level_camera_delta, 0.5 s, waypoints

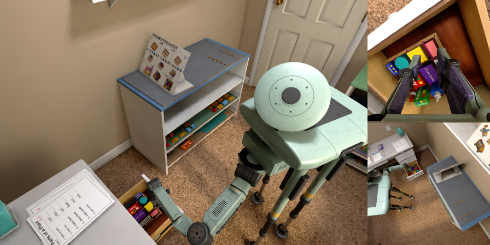R -161 1331 679, -4 99 11, 27 12 -96, 27. Base. Camera 1695, 0 69 72, 100 -1 0

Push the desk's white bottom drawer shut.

R560503551441558498473 B500500500
